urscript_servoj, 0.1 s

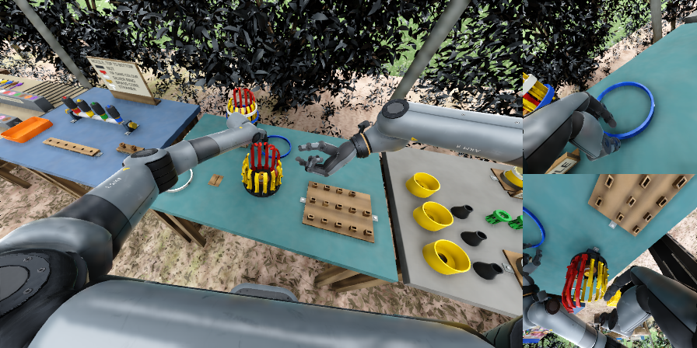R joints 78 83 -82 117 153 -48 131, 492 -71 248, 17 99 0, -41 7 -91, 10, tips 17 28 123, 25 65 125, 6 44 75, -13 40 66. L joints 60 28 -67 56 66 -40 25, 734 73 26, -9 -16 -98, -94 33 3, 7, tips 17 -30 124, 25 -63 125, 6 -44 75, -13 -40 67. Torso joints 682. Base. Camera 123 8 621, 61 7 -79, 11 -99 0
servoj([1.3536, 1.4498, -1.4328, 2.0412, 2.6683, -0.8327, 2.2922]) # right
rq_move(229) # right
set_thumb([0.017, 0.028, 0.123]) # right
set_index([0.025, 0.065, 0.125]) # right
set_middle([0.006, 0.044, 0.075]) # right
set_ring([-0.013, 0.040, 0.066]) # right
servoj([1.0479, 0.4876, -1.1625, 0.9758, 1.1445, -0.6897, 0.4338]) # left
rq_move(236) # left
set_thumb([0.017, -0.030, 0.124]) # left
set_index([0.025, -0.063, 0.125]) # left
set_middle([0.006, -0.044, 0.075]) # left
set_ring([-0.013, -0.040, 0.067]) # left
set_torso([0.682])
set_base([0.000, 0.000, 0.0000])

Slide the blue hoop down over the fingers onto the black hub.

servoj([1.3596, 1.4499, -1.4360, 2.0547, 2.6613, -0.8130, 2.3091]) # right
rq_move(230) # right
set_thumb([0.017, 0.029, 0.123]) # right
set_middle([0.006, 0.043, 0.074]) # right
set_ring([-0.013, 0.041, 0.066]) # right
servoj([1.0462, 0.4915, -1.1632, 0.9845, 1.1385, -0.6903, 0.4413]) # left
rq_move(235) # left
set_index([0.025, -0.062, 0.125]) # left
set_middle([0.006, -0.045, 0.075]) # left
set_base([0.000, 0.000, -0.0001])
